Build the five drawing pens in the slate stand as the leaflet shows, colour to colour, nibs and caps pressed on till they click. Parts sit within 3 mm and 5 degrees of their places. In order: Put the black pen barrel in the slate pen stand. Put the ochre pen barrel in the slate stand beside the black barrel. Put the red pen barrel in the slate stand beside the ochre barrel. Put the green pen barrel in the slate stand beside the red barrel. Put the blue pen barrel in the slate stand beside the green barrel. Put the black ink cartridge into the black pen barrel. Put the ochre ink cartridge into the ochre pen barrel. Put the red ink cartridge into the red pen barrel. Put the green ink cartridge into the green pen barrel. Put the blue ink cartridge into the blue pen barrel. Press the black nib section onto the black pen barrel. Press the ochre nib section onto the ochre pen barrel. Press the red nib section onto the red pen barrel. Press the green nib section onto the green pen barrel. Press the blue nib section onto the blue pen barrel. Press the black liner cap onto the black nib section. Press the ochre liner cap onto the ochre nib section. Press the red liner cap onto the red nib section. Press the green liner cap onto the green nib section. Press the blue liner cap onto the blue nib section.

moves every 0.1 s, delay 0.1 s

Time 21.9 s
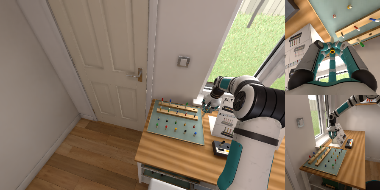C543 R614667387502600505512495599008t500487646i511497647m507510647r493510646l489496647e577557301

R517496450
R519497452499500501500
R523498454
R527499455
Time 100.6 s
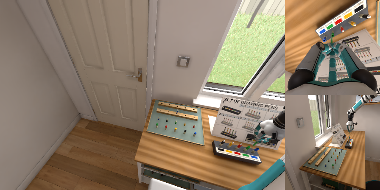C543 R665663335500600500512500599003t500490647i508497648m505507647r495508650l490497647e595551279

hold
R498499499
hold
Rt500506497m495493495l508503495
hold
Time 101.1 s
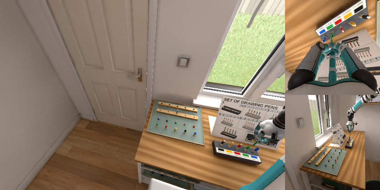C543 R664663335500600500512500599003t500490647i508497648m505507647r495508650l490497647e595551279

hold
R499499499503500499500
R498499499506500498500
R498498498507500498500
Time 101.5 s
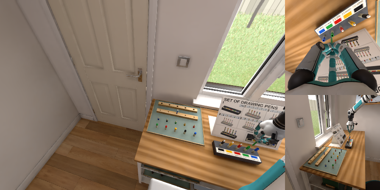C543 R664663335501600503512497599003t500490647i508497648m505507647r494508650l490497647e595550278

R499498499507500499500
R499499499
Rr508488492l508503496
hold
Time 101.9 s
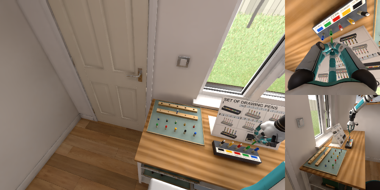C543 R664663336502599510512490599003t500490647i508497648m505507647r494508650l490497647e593548276

hold
R499507499
R499515498
R499516499
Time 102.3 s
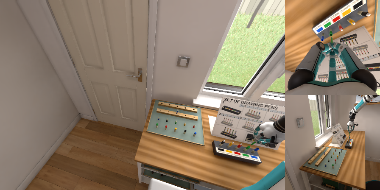C543 R664665336502599510512490599003t500490647i508497648m505507647r494507650l490497647e594549276

R500512499
R500510499
R499507499
R499504499
